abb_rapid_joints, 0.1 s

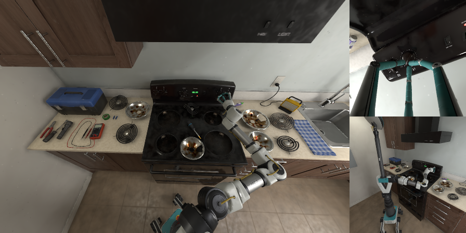R joints 113 117 -102 105 24 -37 27, 448 -898 183, 69 -68 -24, 54 27 79, 10, tips 0 -15 198, 8 5 197, -6 8 197. Torso joints 252. Base. Head -42 50. Camera 141 -63 856, 47 -42 -77, -67 -74 0
MoveAbsJ [113.4,117.3,-101.6,104.9,23.6,-37.0,27.4], vmax, fine, tool0;
g_MoveTo 10.2;
Set_thumb [0.0,-14.6,198.2];
Set_index [8.0,5.2,197.0];
Set_middle [-6.1,8.4,196.9];
Set_torso [252.1];
Set_base [0.0,0.0,0.0];
Set_head [-42.1,50.4];

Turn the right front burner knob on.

MoveAbsJ [101.5,118.9,-95.8,102.6,22.4,-30.4,8.5], vmax, fine, tool0;
g_MoveTo 34.9;
Set_thumb [0.0,-25.6,199.2];
Set_index [21.0,12.2,199.0];
Set_middle [-21.1,13.4,198.9];
